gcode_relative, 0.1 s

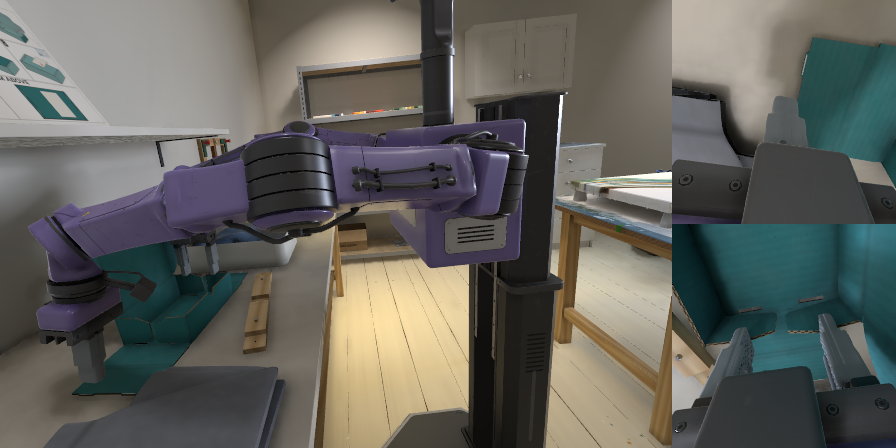R 618 -90 71, 1 0 -100, 99 -14 1, 62. L 666 264 54, 12 4 -99, -14 -99 -5, 0. Base. Camera 294 727 363, -3 -97 -25, -99 5 -9

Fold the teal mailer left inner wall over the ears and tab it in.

T1 G91 G1 X0.0 Y0.0 Z0.0 A0.0 B0.0 C0.0 S63.9
T2 G91 G1 X0.6 Y0.4 Z-1.9
